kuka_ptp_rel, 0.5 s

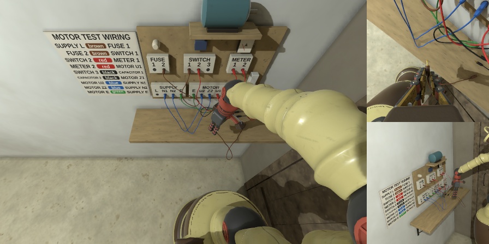R joints -1 -20 27 117 3 47 -40, 432 18 147, 15 4 -99, 62 -79 6, 12. Torso joints 120. Base. Camera 46 188 742, 59 -3 -81, -4 -100 0

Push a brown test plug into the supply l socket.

PTP_REL {A1 -15.92, A2 6.39, A3 -2.06, A4 -8.45, A5 -5.87, A6 2.05, A7 30.72}
GRIP(0.0)
